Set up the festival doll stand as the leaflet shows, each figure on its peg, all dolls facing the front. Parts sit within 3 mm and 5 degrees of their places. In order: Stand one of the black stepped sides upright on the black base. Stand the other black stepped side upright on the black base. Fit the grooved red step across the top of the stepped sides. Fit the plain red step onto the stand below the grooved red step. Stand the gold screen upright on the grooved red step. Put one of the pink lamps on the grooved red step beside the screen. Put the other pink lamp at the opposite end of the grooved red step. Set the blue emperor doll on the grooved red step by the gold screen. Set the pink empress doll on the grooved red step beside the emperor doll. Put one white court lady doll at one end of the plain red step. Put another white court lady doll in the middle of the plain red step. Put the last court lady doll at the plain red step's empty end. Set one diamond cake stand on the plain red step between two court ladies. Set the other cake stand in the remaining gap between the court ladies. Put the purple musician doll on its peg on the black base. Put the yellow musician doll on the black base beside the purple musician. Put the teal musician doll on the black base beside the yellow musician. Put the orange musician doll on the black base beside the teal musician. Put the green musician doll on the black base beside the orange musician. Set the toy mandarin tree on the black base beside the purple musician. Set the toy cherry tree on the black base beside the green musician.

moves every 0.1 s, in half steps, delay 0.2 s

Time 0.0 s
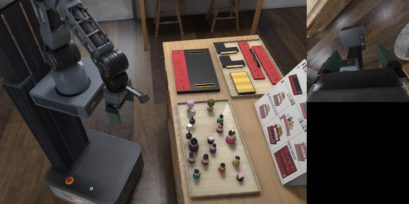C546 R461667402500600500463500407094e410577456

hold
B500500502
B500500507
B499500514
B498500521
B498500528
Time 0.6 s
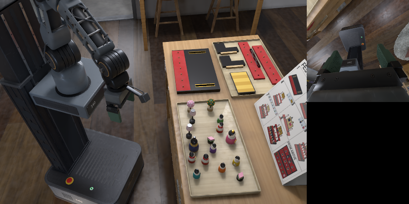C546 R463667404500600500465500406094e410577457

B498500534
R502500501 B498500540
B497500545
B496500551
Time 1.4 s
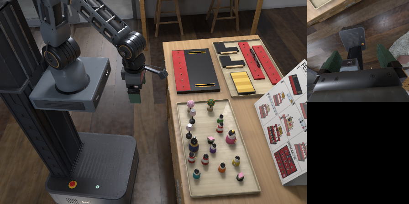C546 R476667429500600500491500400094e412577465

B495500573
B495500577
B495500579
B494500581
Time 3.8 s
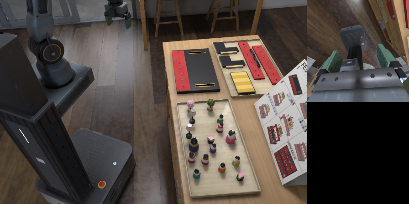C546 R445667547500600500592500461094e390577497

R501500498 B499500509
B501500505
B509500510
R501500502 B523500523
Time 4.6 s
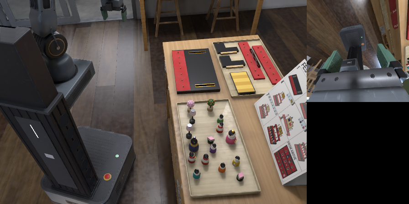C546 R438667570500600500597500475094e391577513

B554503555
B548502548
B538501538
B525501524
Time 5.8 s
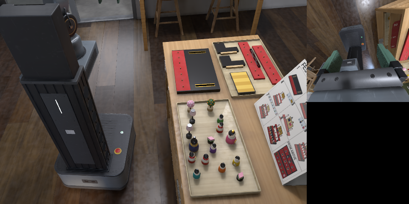C546 R430667612500600500599500489094e391577549

B521499450
B523499445
R502500499 B525499439
B527498434
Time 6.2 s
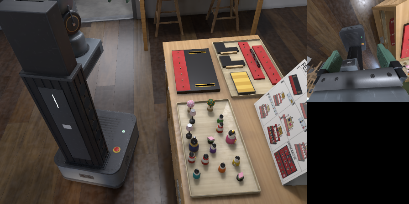C546 R443667613500600500597500476094e395577554

B528498429
B530498426
B532498424
B533497421
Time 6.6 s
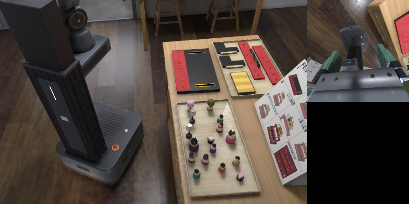C546 R466667609500600500589500454094e407577563

B533497419
B533497419
B534497419
B534497418
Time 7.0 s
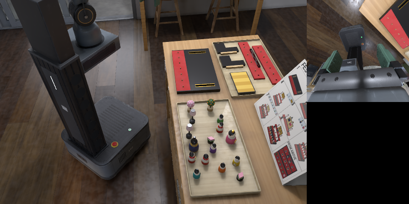C546 R489667599500600500575500434094e421577569

B534497418
B533497420
B533497422
B532497425
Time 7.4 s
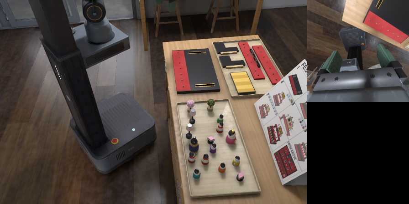C546 R510667583500600500555500417094e436577572

B530497428
B528497432
B527498437
B526498442
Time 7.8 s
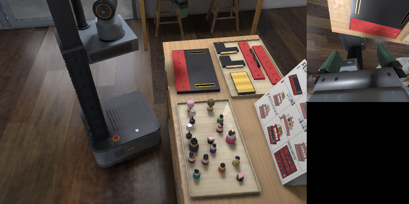C546 R523667567500600500537500407094e447577571

B523498445
B521498449
B518498455
B516498462
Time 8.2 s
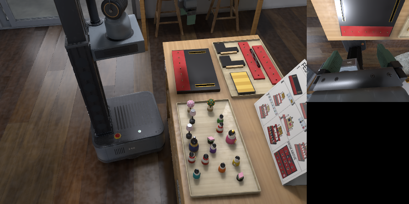C546 R532667551500600500520500402094e458577569

B513498468
B510499475
R501500502 B508499481
B505499487
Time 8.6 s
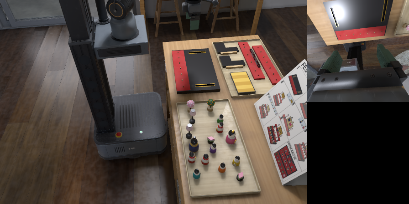C546 R536667540500600500509500400094e465577566

R501500502 B502499493
hold
hold
hold
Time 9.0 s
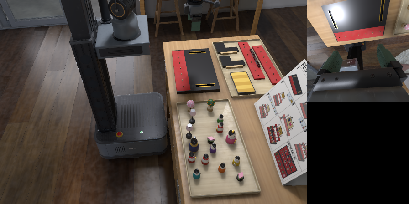C546 R537667538500600500506500400094e468577565

R504504501500502500500 B500500500
R511508501500508500500
R530512504500522500500
R550514507500538500494
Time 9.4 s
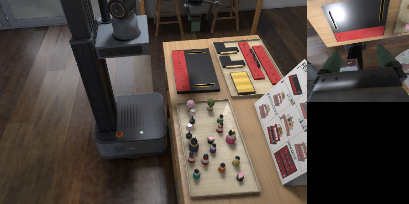C546 R538668538500600500504500400094e468577565

R573514509500556500500
R590514511500570500500
R601516514500576500500
R606516515499580498500
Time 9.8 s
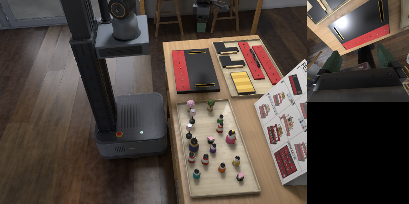C546 R553671540500600500463500407091e482582562

R606516515499582498500
R606516515499582498500
R603516514500578500500
R597516513500574500500
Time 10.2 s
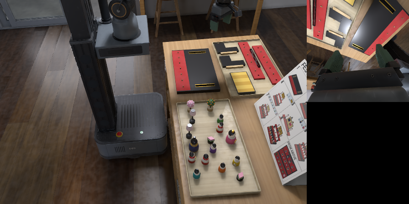C546 R573674543500600500421500439088e495590561

R580516512499562498500
R560514509499546498500
R536510505499528498500
R517508502499512498500
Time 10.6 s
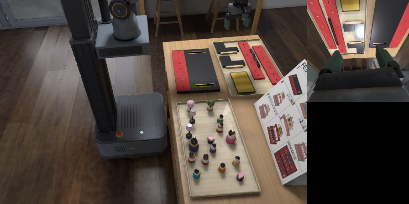C546 R594678546499600500401499489088e513608561

R506504500499504498500
hold
hold
hold
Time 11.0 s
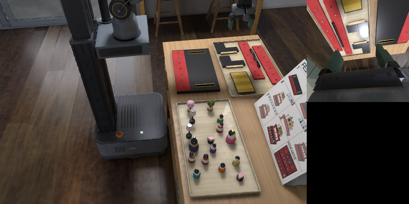C546 R596679546500600500400500496088e515611561

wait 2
R500502500
R500510500e500512500
R500522500e500524500
R500534500e500534500
R500542500e500540500
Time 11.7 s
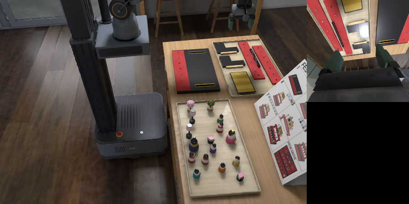C546 R596680546500600500400500495088e515612561

R500550500e502544499
R500550500e502544499
R500544500e500542500
R498538501e500540500
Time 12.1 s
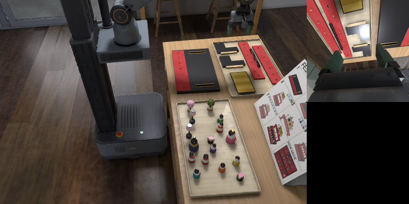C546 R596691546500600500400500495088e515623561

R498542501e500542500
R500544500e500544500
R500542500e502544499
R500540500e500542500
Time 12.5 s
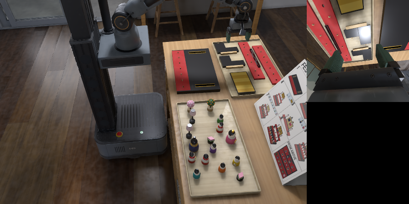C546 R596701546500600500400500495088e515632561

R500540500e500542500
R500542500e500542500
R500544500e500544500
R500544500e500544500
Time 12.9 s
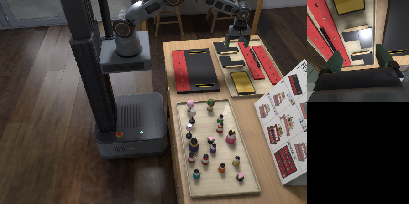C546 R596709546500600500400500495088e515639561

R500544500e500544500
R500540500e500542500
R500534500e500540500
R500524500e498534501
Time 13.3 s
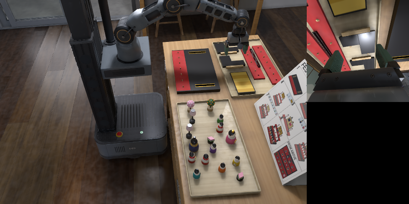C546 R596719546500600500400500495088e515649561

R500514500e500520500
hold
hold
hold
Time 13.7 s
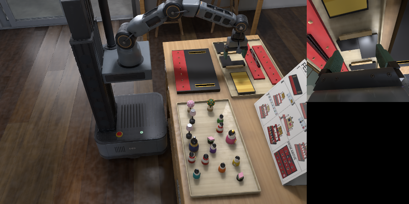C546 R596724546500600500400500495088e515656561

hold
hold
R500504500
R500510500502498499500
R502522499501498498500
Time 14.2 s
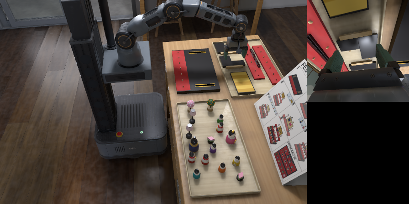C546 R596724546500600500400500495088e515656561

R502532499
R502534499501500498500
R500532500
R499522498
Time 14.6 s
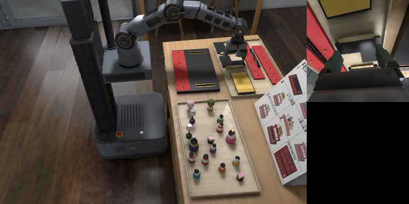C546 R597730546501600500400501494088e516657560

R500512500
R500508500
R500510500
R500510500
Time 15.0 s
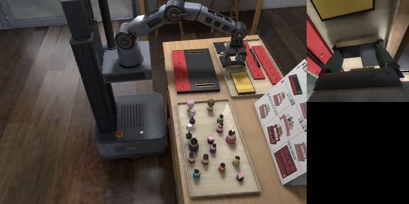C546 R597734546502600501400502494088e516658560

R500514500
R502514499500504500500
R506514498500510500500
R512512497502518499500
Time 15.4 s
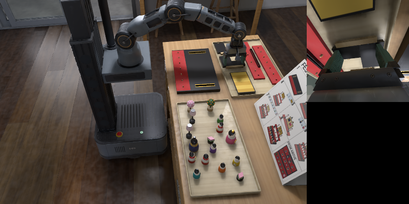C546 R597734546501600500400501495088e517659560

R515512496501526498500
R513512494501522498500
R510512497501514498500
R506508500
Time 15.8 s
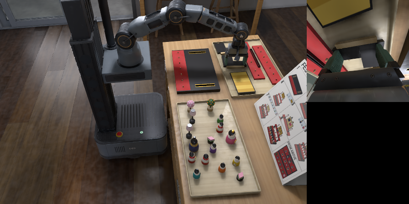C546 R599734545500600500400500509088e518662560

R502502501501502498481
R498490509
R493480519501498498500
R482474532499496498500
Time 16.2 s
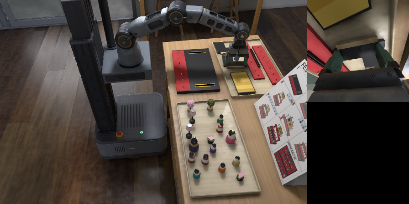C546 R599734545501600501401501513087e518662560

R476478542499496498500
R473480547500496500500
R475484544500494500500
R484490531
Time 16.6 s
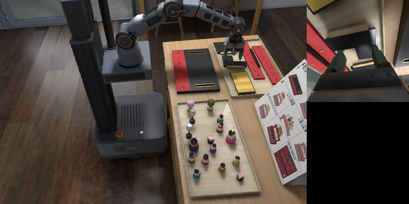C546 R594729554502600500401502510069e514653564

R490494515
R495498505
R499498502
hold
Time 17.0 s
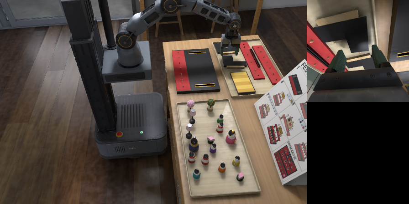C546 R592727558502600500400502508069e511650566

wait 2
R500504500
R500512500501500502500
R501522502501500504500
R501530502
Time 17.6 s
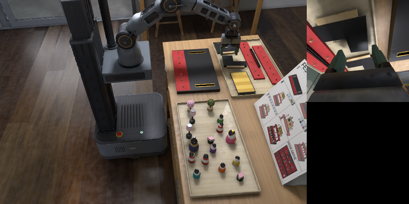C546 R592727559502600500400502508069e511650566

R499534502
R498532501
R500522500
R500512500
